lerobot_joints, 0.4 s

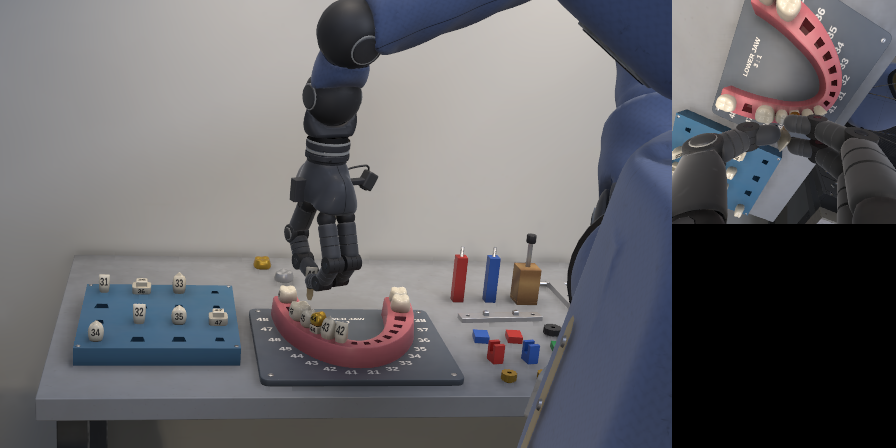R joints -6 126 1 130 -61 21 -1, 508 -530 909, 3 -1 -100, -76 65 -3, 5, tips 0 -16 159, 15 9 159, -15 15 160. Torso joints 509. Base. Camera 95 777 1420, 27 -92 -30, -95 -31 7
{"j1.pos": -6.3, "j2.pos": 125.8, "j3.pos": 0.9, "j4.pos": 129.5, "j5.pos": -61.2, "j6.pos": 20.8, "j7.pos": -1.4, "grip.pos": 3, "thumb_x.pos": 0.0, "thumb_y.pos": -15.8, "thumb_z.pos": 158.7, "index_x.pos": 15.2, "index_y.pos": 8.7, "index_z.pos": 159.0, "middle_x.pos": -15.2, "middle_y.pos": 15.1, "middle_z.pos": 160.4, "t1.pos": 509.3, "forward.pos": 0.0, "left.pos": 0.0, "turn_left.pos": 0.0}

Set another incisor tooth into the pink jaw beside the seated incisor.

{"j1.pos": 1.2, "j2.pos": 124.7, "j3.pos": -6.0, "j4.pos": 138.1, "j5.pos": -60.8, "j6.pos": 18.7, "j7.pos": 5.3, "grip.pos": 0, "thumb_x.pos": 0.0, "thumb_y.pos": -13.0, "thumb_z.pos": 156.9, "index_x.pos": 15.2, "index_y.pos": 8.9, "index_z.pos": 158.7, "middle_x.pos": -15.2, "middle_y.pos": 12.3, "middle_z.pos": 159.2, "t1.pos": 509.2, "forward.pos": 0.0, "left.pos": 0.0, "turn_left.pos": 0.0}
